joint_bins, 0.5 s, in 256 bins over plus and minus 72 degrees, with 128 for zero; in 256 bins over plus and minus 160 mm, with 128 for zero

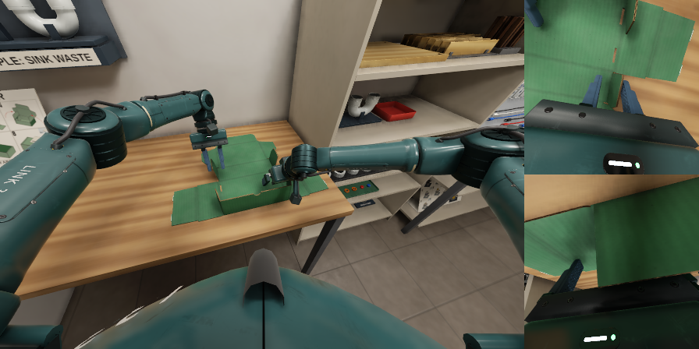R joints 86 30 -106 102 -129 57 -110, 533 -62 18, 51 17 -84, -31 95 0, 110. L joints 90 13 -110 38 121 -96 37, 557 163 55, -37 -12 -92, -27 96 -2, 34. Torso joints 311. Base. Head 0 45. Camera 109 1 461, 71 0 -71, 1 -100 0

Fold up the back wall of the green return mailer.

128 128 128 128 128 128 128 255 127 126 128 124 128 127 126 79 128 128 128 128 128 128
